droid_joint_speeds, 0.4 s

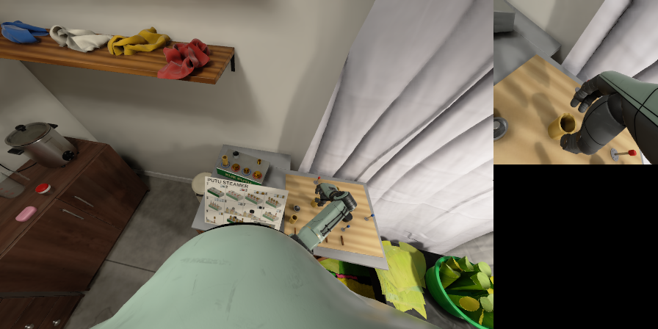R joints 56 23 65 27 -61 -48, 499 -437 877, 0 0 -100, 96 -28 0, 56, tips 20 18 149, 31 94 150, 8 94 150, -13 49 80. Torso joints 793. Base. Camera 104 30 1767, 60 -6 -80, -7 -100 2

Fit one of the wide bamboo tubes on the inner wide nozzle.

[0.00, 0.01, -0.02, 0.00, 0.02, 0.00, 0.51, 0.000, 0.000, 0.000, 0.000, 0.000, 0.000, 0.000, 0.000, 0.000, 0.000, 0.000, 0.000, 0.000, 0.000, 0.000, 0.000]
